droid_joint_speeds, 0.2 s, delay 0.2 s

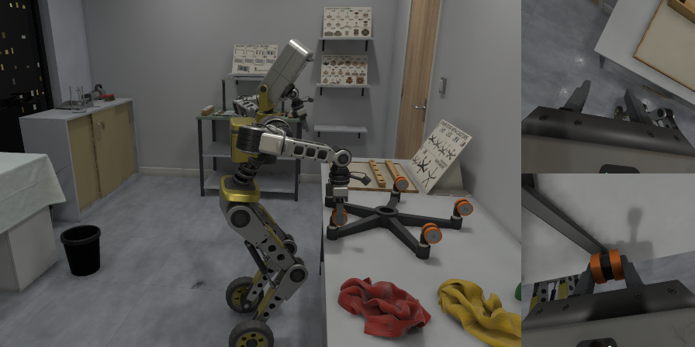R joints 67 123 -77 123 -84 75 15, 212 -504 82, 6 -2 -100, -25 -97 0, 42. L joints 84 111 -67 121 -83 82 12, 316 467 182, 37 0 -93, 0 -100 0, 62. Torso joints 314. Base. Camera -201 -1703 634, 12 94 -31, 99 -12 0

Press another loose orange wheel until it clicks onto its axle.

[0.00, 0.00, -0.01, -0.01, 0.00, -0.02, -0.01, 0.98, 0.00, 0.00, 0.00, 0.01, 0.00, 0.00, 0.00, 0.44, 0.000, 0.000, 0.000, 0.00]
